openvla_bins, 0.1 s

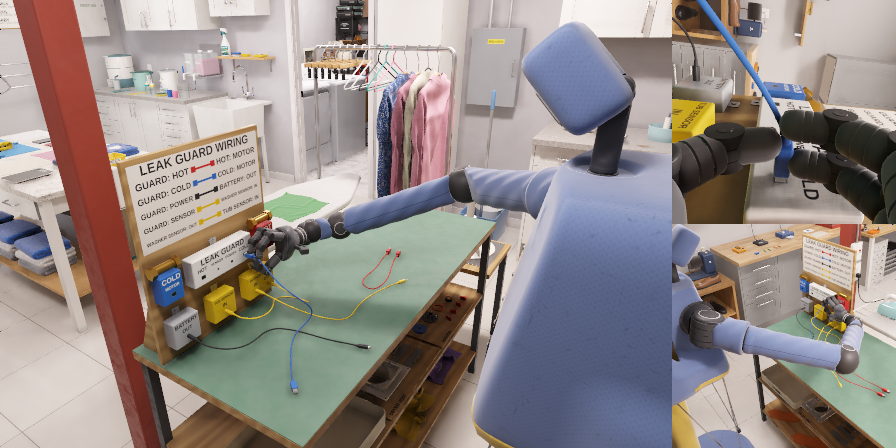R -238 96 1355, -60 28 -75, 6 -92 -39, 1, tips 0 -13 159, 15 6 158, -15 14 162. Base. Camera 843, -2 -91 -40

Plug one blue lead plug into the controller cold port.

127 127 130 128 128 128 0 128 128 128 128 128 128 128 128 128 128 128 128
